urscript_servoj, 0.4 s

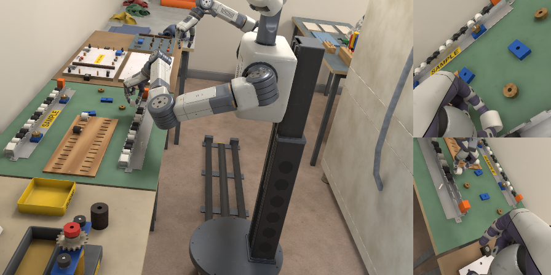R joints 102 107 -80 117 114 -78 -27, 355 -440 225, 0 0 -100, 77 64 0, 25, tips 15 19 124, 15 75 125, 6 43 74, -10 40 66, -21 39 59. L joints 66 0 -73 91 28 -99 76, 541 -113 64, 0 0 -100, -100 -1 0, 10, tips 15 -28 124, 16 -62 126, 7 -45 63, -10 -41 57, -21 -41 51. Torso joints 673. Base. Camera 301 1512 813, -5 -88 -48, -99 -1 12
servoj([1.7869, 1.8727, -1.3893, 2.0471, 1.9961, -1.3699, -0.4778]) # right
rq_move(189) # right
set_thumb([0.015, 0.019, 0.124]) # right
set_index([0.015, 0.075, 0.125]) # right
set_middle([0.006, 0.043, 0.074]) # right
set_ring([-0.010, 0.040, 0.066]) # right
set_little([-0.021, 0.039, 0.059]) # right
servoj([1.1491, 0.0045, -1.2779, 1.5853, 0.4816, -1.7227, 1.3221]) # left
rq_move(228) # left
set_thumb([0.015, -0.028, 0.124]) # left
set_index([0.016, -0.062, 0.126]) # left
set_middle([0.007, -0.045, 0.063]) # left
set_ring([-0.010, -0.041, 0.057]) # left
set_little([-0.021, -0.041, 0.051]) # left
set_torso([0.673])
set_base([0.000, 0.000, 0.0000])

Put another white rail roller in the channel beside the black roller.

servoj([1.7867, 1.8718, -1.3888, 2.0479, 1.9957, -1.3693, -0.4760]) # right
set_thumb([0.014, 0.020, 0.125]) # right
set_middle([0.006, 0.044, 0.074]) # right
set_ring([-0.010, 0.041, 0.066]) # right
servoj([1.2436, -0.0872, -1.4391, 1.5500, 0.5826, -1.7037, 1.5037]) # left
rq_move(255) # left
set_thumb([0.017, -0.043, 0.120]) # left
set_index([0.018, -0.046, 0.120]) # left
set_middle([0.007, -0.044, 0.064]) # left
